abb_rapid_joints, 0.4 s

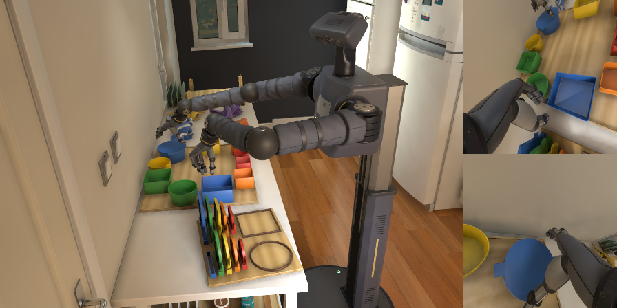R joints 68 42 -69 46 47 -57 51, 712 -489 97, 0 0 -100, 79 -62 0, 96, tips 15 -36 106, 21 130 107, 4 131 108, -12 131 104, -30 124 85. L joints 90 16 -98 87 76 -60 31, 550 -38 167, -12 16 -98, -70 68 20, 26, tips 15 -26 124, 24 -67 126, 6 -67 126, -10 -40 66, -21 -39 60. Torso joints 782. Base. Camera 563 1279 894, -7 -89 -45, -99 11 -5
T_ROB_R: MoveAbsJ [68.4,41.8,-69.2,46.4,46.6,-57.1,50.7], vmax, fine, tool0;
T_ROB_R: g_MoveTo 96.0;
T_ROB_R: Set_thumb [15.0,-36.4,106.3];
T_ROB_R: Set_index [20.9,130.0,106.7];
T_ROB_R: Set_middle [3.9,130.7,107.9];
T_ROB_R: Set_ring [-12.5,130.8,104.3];
T_ROB_R: Set_little [-30.3,124.0,84.7];
T_ROB_L: MoveAbsJ [90.5,16.1,-98.1,87.4,76.3,-60.1,31.0], vmax, fine, tool0;
T_ROB_L: g_MoveTo 25.8;
T_ROB_L: Set_thumb [15.3,-26.4,124.4];
T_ROB_L: Set_index [23.7,-67.0,125.7];
T_ROB_L: Set_middle [6.1,-67.4,125.6];
T_ROB_L: Set_ring [-9.7,-40.0,66.0];
T_ROB_L: Set_little [-20.9,-38.7,59.9];
Set_torso [782.0];
Set_base [0.0,0.0,0.0];

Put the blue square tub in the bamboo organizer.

T_ROB_R: MoveAbsJ [68.2,41.7,-69.3,46.1,46.5,-56.7,50.8], vmax, fine, tool0;
T_ROB_R: Set_thumb [15.1,-36.7,105.7];
T_ROB_R: Set_index [20.8,129.1,107.4];
T_ROB_R: Set_middle [3.9,130.8,107.9];
T_ROB_R: Set_ring [-12.4,130.8,104.3];
T_ROB_R: Set_little [-30.6,125.1,83.1];
T_ROB_L: MoveAbsJ [86.9,9.6,-97.1,80.5,82.2,-57.8,11.0], vmax, fine, tool0;
T_ROB_L: g_MoveTo 26.0;
T_ROB_L: Set_thumb [15.4,-26.2,124.4];
T_ROB_L: Set_index [23.7,-67.1,125.7];
T_ROB_L: Set_middle [5.8,-67.6,125.8];
T_ROB_L: Set_ring [-9.8,-39.9,66.0];
T_ROB_L: Set_little [-20.6,-38.6,59.8];
Set_torso [785.2];
